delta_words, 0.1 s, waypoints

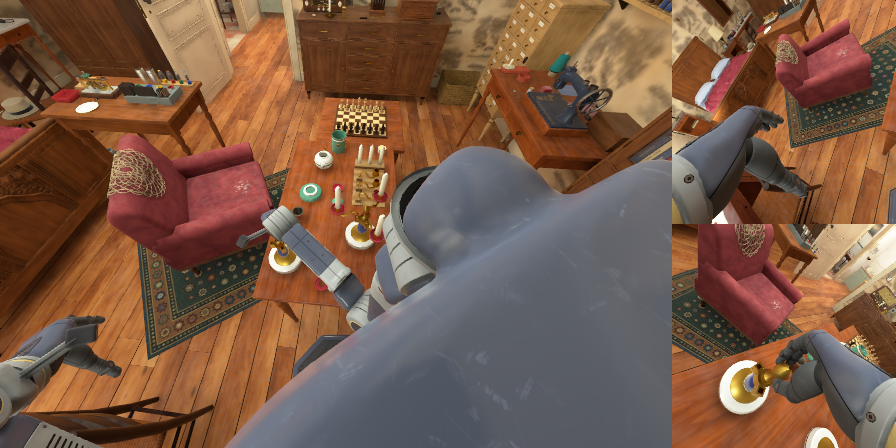R -205 666 383, 0 100 0, -52 0 85, 20, tips 15 29 124, 24 64 126, 6 64 126, -10 41 57, -21 40 53. L -443 487 35, 0 100 0, 71 0 -71, 96, tips 15 12 123, 21 -106 124, 4 -106 125, -13 -107 122, -28 -104 102. Base. Head -45 57. Camera 872, 0 84 54, 100 0 0

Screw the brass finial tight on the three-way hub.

R left 2 near 2 cw 37 close 14t503512497i499493498m501494498r499501499l500501498 L near 1 tipaway 0 B500500500 E501500
